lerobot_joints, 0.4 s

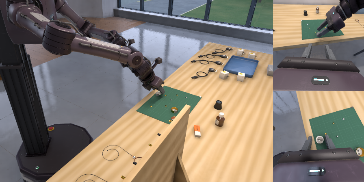R joints 80 54 -103 78 -31 8 -103, 653 -258 33, 48 40 -78, 64 -77 0, 45. L joints 38 15 -58 87 -25 -27 -135, 574 -149 76, 52 -69 -50, -80 -60 0, 45. Torso joints 724. Camera 451 -1196 602, 8 85 -52, 100 -9 1
{"right_j1.pos": 79.5, "right_j2.pos": 53.6, "right_j3.pos": -102.6, "right_j4.pos": 77.7, "right_j5.pos": -30.6, "right_j6.pos": 7.9, "right_j7.pos": -103.1, "right_grip.pos": 41, "left_j1.pos": 38.1, "left_j2.pos": 15.3, "left_j3.pos": -57.8, "left_j4.pos": 86.6, "left_j5.pos": -24.5, "left_j6.pos": -27.3, "left_j7.pos": -134.6, "left_grip.pos": 41, "t1.pos": 724.0}

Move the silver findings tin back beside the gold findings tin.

{"right_j1.pos": 76.0, "right_j2.pos": 54.6, "right_j3.pos": -102.1, "right_j4.pos": 78.0, "right_j5.pos": -24.2, "right_j6.pos": 8.0, "right_j7.pos": -104.4, "right_grip.pos": 41, "left_j1.pos": 37.9, "left_j2.pos": 16.4, "left_j3.pos": -57.3, "left_j4.pos": 88.3, "left_j5.pos": -25.5, "left_j6.pos": -27.6, "left_j7.pos": -133.8, "left_grip.pos": 41, "t1.pos": 724.0}
